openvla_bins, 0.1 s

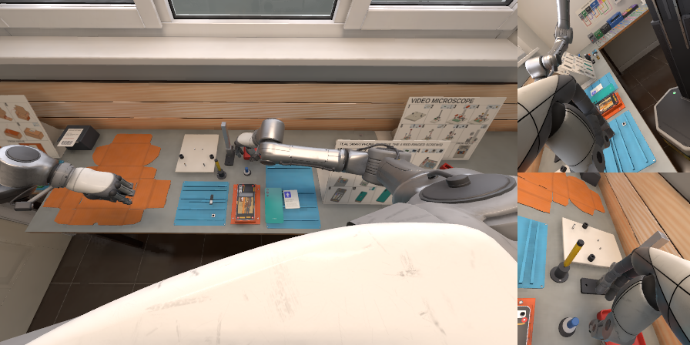R -56 -69 816, 0 50 87, -83 -49 28, 36, tips 14 24 134, 26 77 135, 6 77 135, -11 43 72. L -408 89 590, 17 49 85, -99 8 15, 0, tips 23 -48 87, 19 -52 135, 6 -47 80, -11 -44 71. Base. Head -18 60. Camera 810, 0 -50 -87

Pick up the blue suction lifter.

128 132 135 128 128 128 91 128 128 128 128 128 128 128 128 128 128 128 128 128 132 136 128 128 128 0 128 128 128 128 128 128 128 128 128 128 128 128 128 128 128 128 128
